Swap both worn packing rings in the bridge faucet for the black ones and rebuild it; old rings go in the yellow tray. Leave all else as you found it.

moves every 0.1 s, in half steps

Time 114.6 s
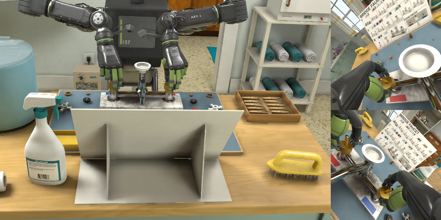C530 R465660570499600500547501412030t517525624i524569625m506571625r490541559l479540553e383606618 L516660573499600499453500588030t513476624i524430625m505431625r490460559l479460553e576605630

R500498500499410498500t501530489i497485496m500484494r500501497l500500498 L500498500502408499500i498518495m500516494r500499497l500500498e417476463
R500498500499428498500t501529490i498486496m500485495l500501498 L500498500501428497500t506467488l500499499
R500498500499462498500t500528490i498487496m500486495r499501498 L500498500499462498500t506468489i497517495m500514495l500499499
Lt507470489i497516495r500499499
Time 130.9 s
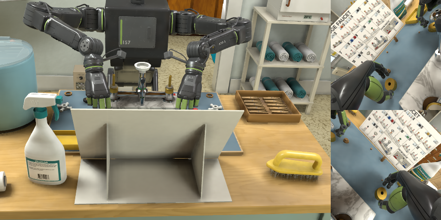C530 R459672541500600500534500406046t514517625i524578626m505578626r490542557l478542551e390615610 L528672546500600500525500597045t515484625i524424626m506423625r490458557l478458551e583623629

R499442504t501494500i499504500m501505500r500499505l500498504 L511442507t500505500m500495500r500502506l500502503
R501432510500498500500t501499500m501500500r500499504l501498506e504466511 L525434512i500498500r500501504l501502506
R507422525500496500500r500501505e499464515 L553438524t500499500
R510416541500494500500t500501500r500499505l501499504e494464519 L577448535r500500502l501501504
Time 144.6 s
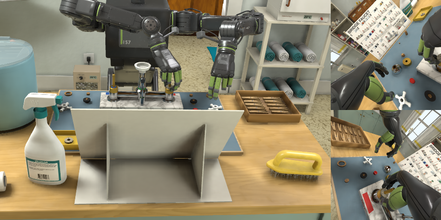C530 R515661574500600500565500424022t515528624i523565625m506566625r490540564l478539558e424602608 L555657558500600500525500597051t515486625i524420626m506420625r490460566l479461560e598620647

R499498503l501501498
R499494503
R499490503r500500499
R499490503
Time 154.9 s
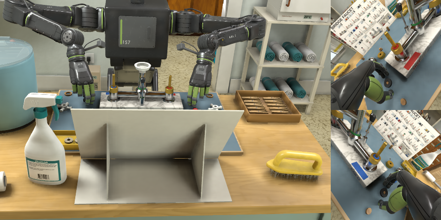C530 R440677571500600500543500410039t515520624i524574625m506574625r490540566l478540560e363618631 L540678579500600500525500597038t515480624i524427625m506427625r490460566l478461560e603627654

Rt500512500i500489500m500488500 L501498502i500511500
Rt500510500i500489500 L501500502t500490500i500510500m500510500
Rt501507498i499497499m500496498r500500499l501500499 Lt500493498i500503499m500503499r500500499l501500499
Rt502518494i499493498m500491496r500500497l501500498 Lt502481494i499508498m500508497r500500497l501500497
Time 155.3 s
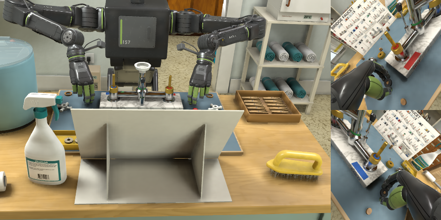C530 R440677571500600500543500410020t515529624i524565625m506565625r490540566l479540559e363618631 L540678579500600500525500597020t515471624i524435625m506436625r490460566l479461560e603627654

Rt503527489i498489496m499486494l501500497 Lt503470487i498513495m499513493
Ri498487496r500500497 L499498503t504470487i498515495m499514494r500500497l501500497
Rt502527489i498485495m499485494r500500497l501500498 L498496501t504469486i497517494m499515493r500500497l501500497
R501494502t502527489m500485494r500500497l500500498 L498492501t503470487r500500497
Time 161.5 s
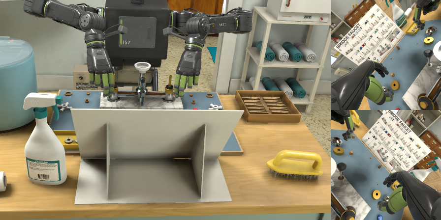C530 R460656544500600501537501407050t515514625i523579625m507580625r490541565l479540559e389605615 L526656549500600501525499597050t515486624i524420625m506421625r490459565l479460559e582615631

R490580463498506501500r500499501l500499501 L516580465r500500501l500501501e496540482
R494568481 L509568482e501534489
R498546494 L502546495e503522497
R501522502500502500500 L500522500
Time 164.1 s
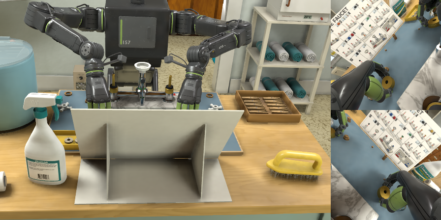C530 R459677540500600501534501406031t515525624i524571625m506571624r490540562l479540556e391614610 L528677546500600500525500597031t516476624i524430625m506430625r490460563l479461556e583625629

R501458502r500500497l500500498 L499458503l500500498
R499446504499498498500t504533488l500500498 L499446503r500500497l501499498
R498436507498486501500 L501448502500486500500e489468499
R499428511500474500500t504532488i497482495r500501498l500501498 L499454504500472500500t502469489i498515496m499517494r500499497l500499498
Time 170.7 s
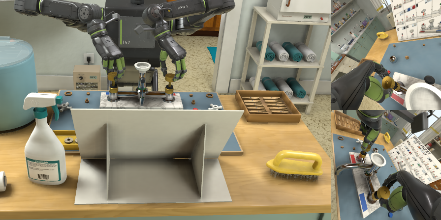C530 R464651569500600500572500431031t514524624i523570626m506570625r490543556l478542551e379606621 L516651573500600500419500559031t514476624i523431625m506430625r490457556l478458551e561595628

R501524504 L499524503
R501530504 L497530503
R501530504 L499530503e498508494
R501522502 L501522504
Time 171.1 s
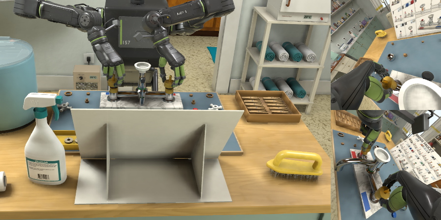C530 R465658570500600500572500430031t514524624i523570626m506570625r490543556l478542551e378609620 L515658573500600500419500559031t514476624i523431625m506430625r490457556l478458551e560597626

R503514503 L501514504
R503506503 L501508502
R501502502 L501502502
Rt504527491i498483495m500487495
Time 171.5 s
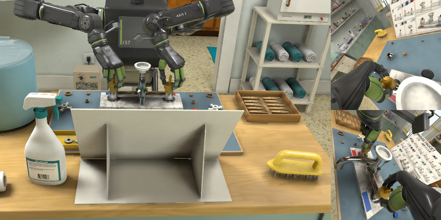C530 R465659570500600500572500431031t514524624i523570626m506570625r490543556l478542551e378610620 L515659573500600500419500559031t514476624i523431625m506430625r490457556l478458551e560597626

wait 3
R503496503500498500500
R503496503500520500500e510478503 L501498502500522500500
R503496503501556502500 L501498502500560500500
R503496503499580503500t504529491m500486495 L501498504501588502500
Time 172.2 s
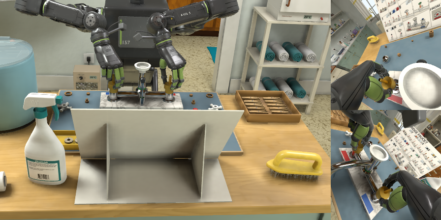C530 R465659570500600500552501415031t514524624i523570625m506570625r490543556l478542551e380605620 L515659573500600500439500579031t514476624i523431625m505430625r490457556l478458551e565598628

R505498502498594501500 L501498504501602502500e588526540
R503498503500600500500 L501498504498608501500
R503496503500598500500 L501498504498608501500
R503496501500594500500 L501498504498602501500e565546535
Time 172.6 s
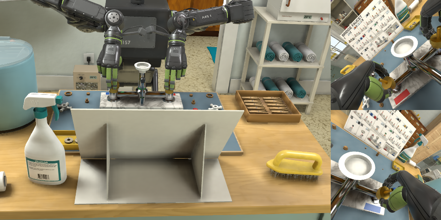C530 R465659570500600500492500400031t514524624i523570625m506570625r490543556l478542551e395595618 L515659573500600500503500600031t514476624i523431625m505430625r490457556l478458551e583606636

R503498501500588500500 L501498502498594501500
R503498503500584500500e586482485 L501498502500590500500
R503498503500566500500 L501498502501572502500
R501496504500534500500 L501496502499538503500
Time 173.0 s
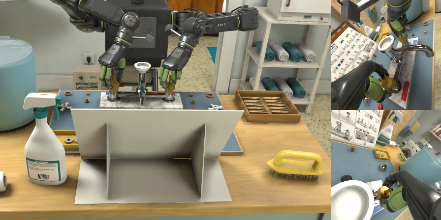C530 R465659569500600499436500423031t513524624i523570625m506570625r490543556l478542551e411591615 L516660573500600500565500576031t514476624i523431625m506430625r490457556l478458551e590614639

R501496504500510500500t506528491m500487495
hold
hold
hold
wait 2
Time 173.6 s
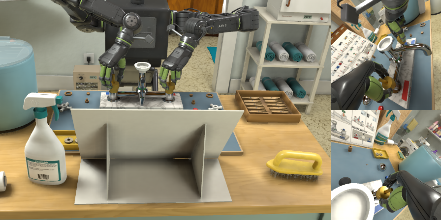C530 R465659569500600499434499425031t514524624i523570625m507570625r490543556l478542551e412591615 L516660574500600500565500576031t514476624i523431625m506430625r490457556l478458551e591615640

L499496503
hold
L499496503500500500500
hold
R503498503t504523493i499487496m500489496 Lt502476493i499512497m500514495
R503498501500504500500t502509498i499495499m500496499 L501498502500506500500t501491498i500505499m500505498
R501498502500506500500t500499500i500501500m500501500 Lt500501500i500499500m500499500
R501498502500476500500t500497500i499503500m500503500 L501498502500476500500t500503500i500497500m500497500
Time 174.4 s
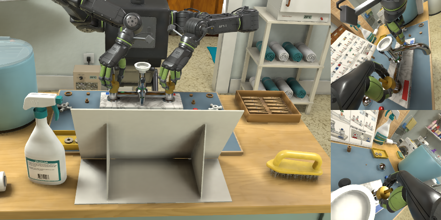C530 R465659569500600499433499426033t514523624i523571625m507571625r490543556l478542551e413591615 L516660573500600500567500574033t515478624i524430625m505429626r490457556l478458551e591615639

R501498502500436500500t501496500i500504500m500504500 L501498502500436500500t499503500i499496500m500496500
R499498503500414500500 L499498503500416500500e473452496
R497498503500408500500t500498500i500501500 L497498503500408500500t500502500m500499500
R496498501500404500500t500499500m500499500r500499502l500499501e411532518 L497498503500404500500t500502500r500501501l500500501
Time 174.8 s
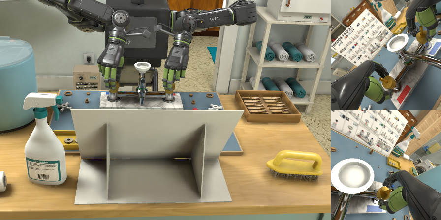C530 R465659570499600499482499402041t514519624i523575625m507575625r490543556l478542551e398595617 L516659574499600500518500598040t514480624i523426625m506426626r490457556l478458551e586607639

R496500501500402500500i500499500r500498506l500499503 L498498501500400500500i500502500r500502502l500501502
R499500503500402500500r500499505l500499503 L498500501502400499500r500501502e418458458
R499498503502406499500t501501500r500499503l501498506 L498500501502404499500i501501500l501502502
R498498501500410500500r500498504l500499503 L501498502502410499500t501499500r500500502l501502503
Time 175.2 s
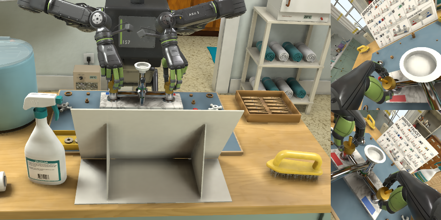C530 R465659570499600500544500410040t514519624i523574625m507574625r490541561l478541554e382604620 L516659573499600500457500590040t514482624i523427625m506426626r490459558l478459552e571599631

R500498500499426498500l500500503 L501500502502426499500e433486472
R501498502499460498500l500500502 L501500502501460497500r500500502
Rr500500502 L501498504499488498500m501500500r500500502l500500502
hold
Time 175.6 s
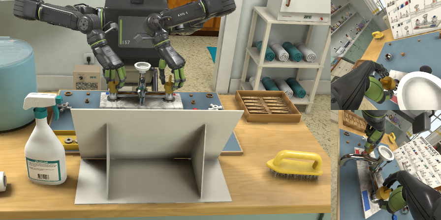C530 R465660570500600499577500436039t515520624i523574625m507574625r490539564l478539558e378610619 L515660573500600500423500564039t515481624i524427625m506426626r490459560l478461555e562597627

Rr500501501l501500501 Li500499500r500500502
Rr500501501 Lr500500502l501500502
R500498500 Lr500500502
L500500500r500500502
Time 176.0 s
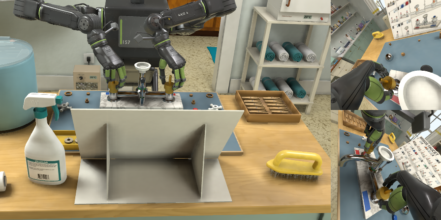C530 R465659570500600499577500436039t515520624i523574625m507574625r490540566l479539559e378610619 L516659573500600500423500564040t515481624i524426625m506426626r490459563l479461558e562597627

R501500502 Lr500500502l500500502
Lr500500502
R501498502
Lr500501501
Rt500503500i500496500m500496500 Lt500497500i500503500m500504500r500501501
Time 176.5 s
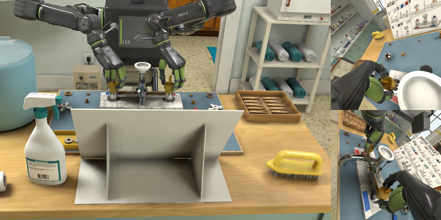C530 R465660570500600499577500436039t515520624i523574625m507574625r490540566l479539559e378610619 L516660573500600500423500564040t515481624i524426625m506426626r490459565l479461559e562597627

R501498502500494500500t500505500i500495500m500495500 L501498502500494500500t500495500i500505500m500506500
R501498502500488500500i500495500m500495500 L501498502500488500500
R501498502500488500500t500502500i500498500m500498500 L501498502500488500500t500501500i500505500m500501499
Rt501516496i499492498m500493497r500500498l500500499 Lt501490498i499504499m500505498r500500499l500500499
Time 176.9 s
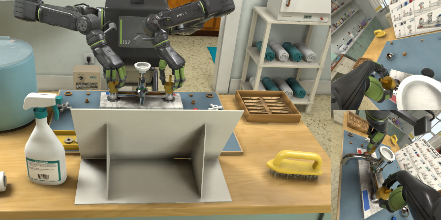C530 R465659569500600499580500440034t516521625i523570626m506571626r490540566l479539559e378611619 L516660573500600500420500560035t514479624i524429625m507429626r490460566l479461559e560597626

R501498502500522500500t502529491i499486496m499487495r500500497l500500497 L501498502500522500500t503477494i499510497m499512495r500500497l501500498
R501498502500558500500t502535487i498483495m499484493 L501498504500558500500t505465488i498515496m499517494l501500497
R503498501500580500500r500500497 L501498504500580500500t504466488i498516496m499517494r500500497
R503498501500590500500t502534487i498482494m499482493r500500497l501501498 L501498502500590500500t503466488i498517495m500517494r500500497l501500497e577520535
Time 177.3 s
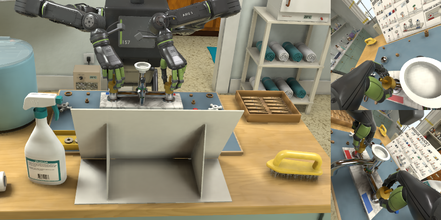C530 R465660570500600500556500417031t516524624i523569625m506570625r490540563l479540556e381605620 L516660573500600500444500583031t516476624i524430625m506431625r490460563l479461557e569599630

R502496499500596500500l501501498 L501498502501596502500i498518495
R500496500500600500500i498482495r500500497l501501498 L501498502501598502500r500500497l501499498
R500498500500602500500i497483495l500500498 L499498503498602501500r500500497l500500498e567544536
R500498500500598500500t504534488m500483494r500501497l500500498 L499498503498598501500
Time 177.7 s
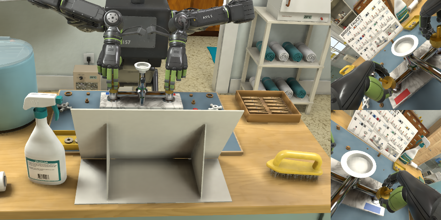C530 R465660569500600500487500401030t515524624i524568625m505570625r490540560l479541554e396596617 L516660573500600500514500599031t515476624i524430625m506431625r490460560l479461554e585606638

R499498503500592500500t504533488i498485495l500500498 L499498503498592501500t502467488i498517495r500499497l500500498
R499498503500584500500 L498498501500582500500
R499498503500552500500t504531489i498485496m500484494r500501498l500501498 L498496501498552501500t503468489m499516494l500499499
R499498503500520500500i498486496
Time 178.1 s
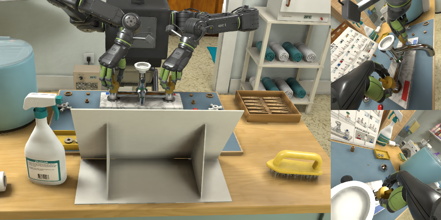C530 R465660569500600499436499423030t514524624i524568625m505570625r490541557l479541552e411593614 L516660573499600500564500577031t515477624i525431625m506431625r490459557l479460552e591615639

Rt504530490m500485494r499501499 Lt502469489i497516495r499499499l500499499
Rt504529490r499502499
hold
Lm500515494r500498499l500499499
L499496503
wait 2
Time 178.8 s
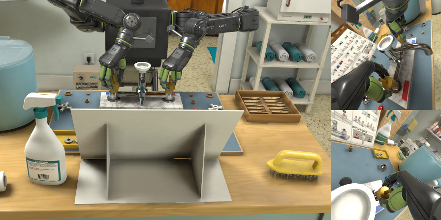C530 R465660569500600499435499424030t515524624i524568625m506570625r490543556l478542551e411593614 L516660573499600500565501576031t515477624i523430625m506431625r490457556l478459551e591615639

R499498503500506500500t502516496i499493498m500492497 L499494503500506500500t501483496i499508498m500508497
Rt499500500i500499500m500499500 Lt501500500i500501500m500501500
R499498503500474500500t500498500i500502500m500502500 L499496503500474500500t500502500i500498500m500498500e492478503
R499498503500436500500t500496500i500504500m500504500e443500513 L497496503502438499500t499504500i500496500m500496500
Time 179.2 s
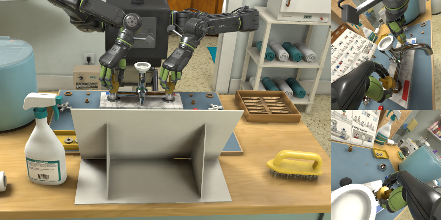C530 R465660569499600500439499421034t514522624i524570625m506571625r490543556l478542551e410593614 L516660573499600500561501579034t515479624i524429625m506430626r490457556l478459550e591613640

R497498503500416500500t500497500i500504500 L495496504502418499500
R497496503500410500500 L497498503500408500500
R496498501500406500500t500498500r500499501l500499501 L498500501500404500500i500501500
R498498501500402500500t500499500m500499500r500499502 L498500501500402500500i500501500
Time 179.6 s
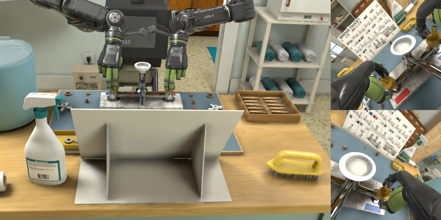C530 R465660569499600500491500400040t514519624i524573625m506575625r490543556l478542551e393598617 L516659574499600500509500600040t515481624i524426625m506427626r490457556l478459550e583604637

R498500501499400498500t501500500r500498506l501498505e424546518 L498500501501400497500r500500503l501502502e417456461
R498498501499406498500m501499500r500499504l501499504 L501500502501404497500r500502506l501502505
R499496503499412498500t500501500r500497505 L501498502500410500500t500499500r500504506l500501504
R501498502499428498500t500501500r500498503l500499505 L501500502500428500500r500502506l500501506e433488472
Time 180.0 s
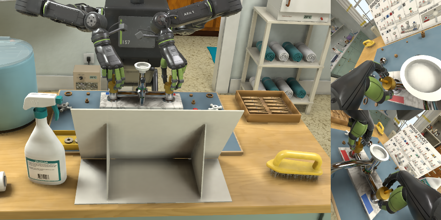C530 R465660569499600500558500419040t515519624i524573625m506574625r490541561l479540555e380607619 L516659573500600500442500581040t515481624i524427625m506427625r490458560l479460554e567597629

R500498500499460498500r500499503 L501500502502460499500m501500500r500499503
L501498504r500499503l501500504
Rr500501502 Lr500500502l501500502
hold
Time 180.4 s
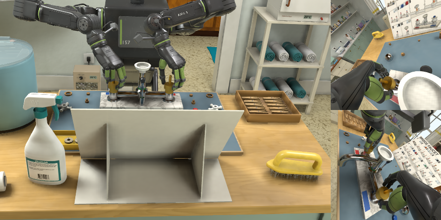C530 R465659569500600499577499436039t515519624i524573625m507574625r490540564l478539559e378611619 L516659573500600500423500564039t515480624i524427625m507427625r490459565l479461559e562596627

Lr500501501
Rr500500501
L501500502
L503500501
L503500501
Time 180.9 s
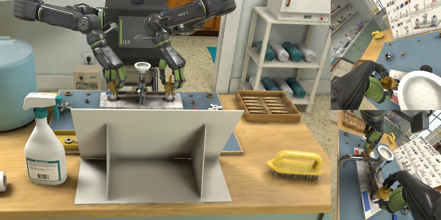C530 R465660569500600500577499436039t515519624i524573625m507574625r490540566l478539560e378611619 L516660573500600500423500564039t515480624i524427625m507427625r490460566l479461559e562596627

hold
hold
R501498502500492500500t500503500i500496500m500497500 L501498502500492500500t500497500i500503500m500504500
R501498502500486500500t500505500i500495500m500495500 L501498502500486500500t500495500i500505500m500505500
R501498502500488500500i500495500m500495500 L501498502500488500500m500505500
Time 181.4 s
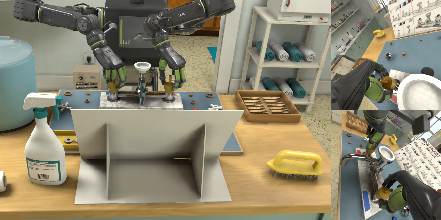C530 R465660569500600500580500440035t515521624i524571626m507572625r490540566l478539560e378612619 L516660573500600500420500560035t514479624i524429625m507429626r490460566l479461559e561596627

R501498502501498502500t500501500i500499500m500499500 L501498502500498500500t501499500i500501500m500501500
R501498502501530502500t501513497i499493498m500495498r500501499l501501499 L501498502500530500500t502486497i499505498m499507497r500500499l500500499
R501498502500564500500t502526492i498487496m499488495r500500497l501500497 L501498504500564500500t504473492i499512497m499513495r500500497l500500497
R503498503498582501500t503535487i497482494m499484493e530446507 L501498504498582501500t504465487i498516495m499518493e570512531
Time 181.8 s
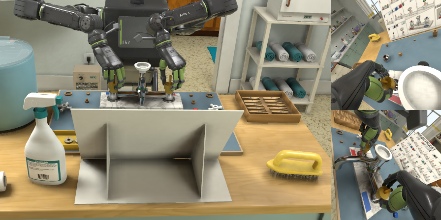C530 R465660569500600500566500425032t514523624i524570625m506570625r490540565l479539559e379608619 L516660573500600501434500575032t516477624i524431625m506430625r490460565l479461558e566597629

R503496503498592501500m499485494r500500497l501500497 L503496503498590501500t502466488r500500497
R503496501500596500500t505534488i498481495m500484495r500500497l501501497 L503496501500596500500i498517495m500518493r500500497l501499497
R503496501499600498500m500484494 L503496501500600500500e578542537
R503496501500602500500r500500497l500500498 L501496502498602501500r500500497
